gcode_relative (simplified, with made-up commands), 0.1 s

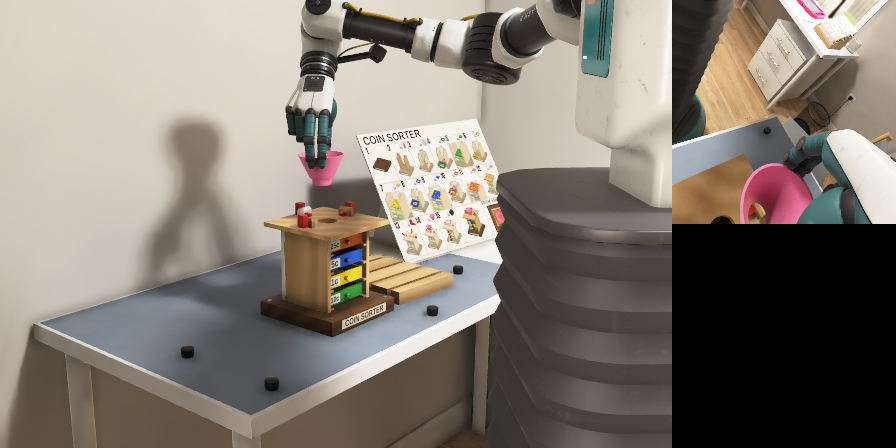R 353 -544 285, 0 0 -100, 18 98 0, 68, tips 16 3 125, 24 86 125, 7 87 125, -10 42 57, -22 41 52. Base. Camera 349 850 516, -1 -97 -24, -100 2 -1

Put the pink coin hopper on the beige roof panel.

G91 G1 X-0.2 Y-0.5 Z-2.7 A0.0 B0.0 C0.0 S53.1
